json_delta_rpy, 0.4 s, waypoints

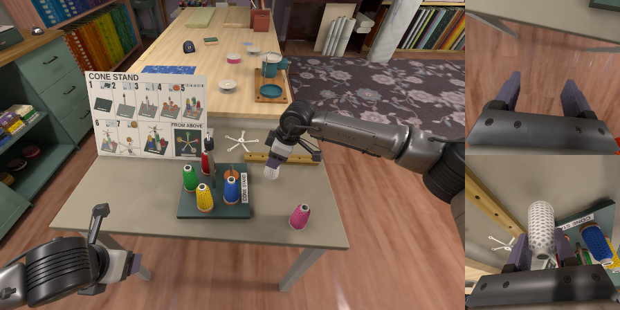R 600 -300 120, 13 16 -98, -78 63 0, 39. L 455 165 100, 30 -12 -95, -41 -91 -1, 66. Base. Head -20 47. Camera 235 -27 605, 64 -23 -73, -34 -94 0

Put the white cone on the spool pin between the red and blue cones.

{"right": {"position": {"x": 51.5, "y": 126.2, "z": 56.2}, "grip": 0.37}, "left": {"position": {"x": 0.1, "y": 0.1, "z": 0.0}}, "base": {"forward": -0.1, "left": -0.1, "turn_left": 0.0}, "head": {"pan": 0.2, "tilt": 0.1}}
